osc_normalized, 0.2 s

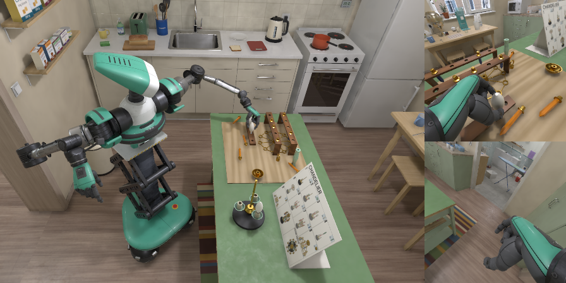R 329 -396 379, 12 22 -97, 87 -49 -1, 42, tips 15 8 124, 15 86 125, 6 44 75, -10 40 66, -21 39 59. L 325 639 110, 23 -44 -87, -88 -47 0, 18, tips 15 -24 124, 15 -68 125, 7 -45 63, -10 -42 56, -22 -42 51. Base. Camera 1079 -602 1278, -49 55 -68, 73 69 4

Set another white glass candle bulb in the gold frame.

[0.000, 0.000, 0.000, 0.000, 0.000, 0.000, 0.12, 0.000, 0.000, 0.000, 0.000, 0.000, 0.000, 0.000, 0.000, 0.000, 0.000, 0.000, 0.000, 0.000, 0.000, 0.000, 0.115, -0.163, 0.062, -0.006, 0.006, 0.028, 0.95, 0.000, 0.000, 0.000, 0.000, 0.000, 0.000, 0.000, 0.000, 0.000, 0.000, 0.000, 0.000, 0.000, 0.000, 0.000, 0.000, 0.000, 0.000]
